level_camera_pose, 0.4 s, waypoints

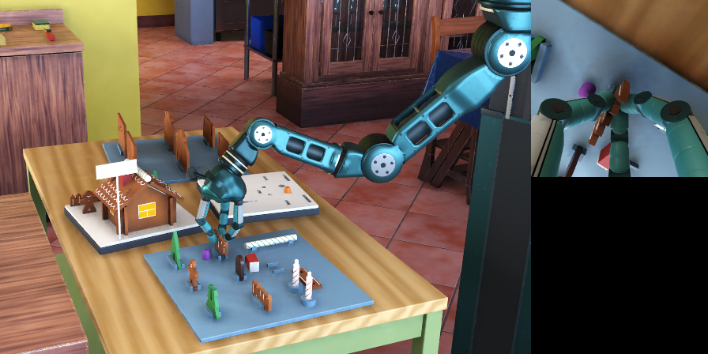R -81 735 1536, -8 100 -3, 91 8 41, 4, tips 0 -14 152, 7 4 150, -7 4 151. Base. Camera 783, 1 36 93, 100 -2 0
R480684634492600497591508541004t500500500i500500500m500500500 B500500500

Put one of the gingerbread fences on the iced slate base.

R485679650493600497591508542000t500512494i490494494m509494494
